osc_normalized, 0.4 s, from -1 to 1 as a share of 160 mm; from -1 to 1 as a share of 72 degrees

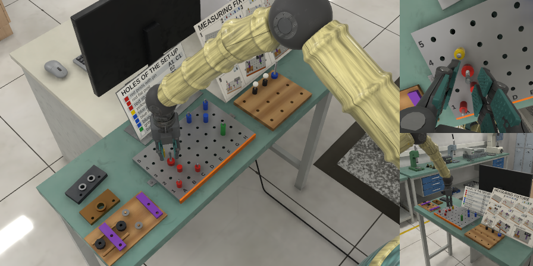R 833 -63 89, 0 0 -100, -53 -85 0, 31. Camera 136 357 1212, 48 -38 -79, -64 -77 -3

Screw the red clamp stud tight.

[-0.017, 0.011, 0.005, -0.004, -0.004, 0.654, 0.44]
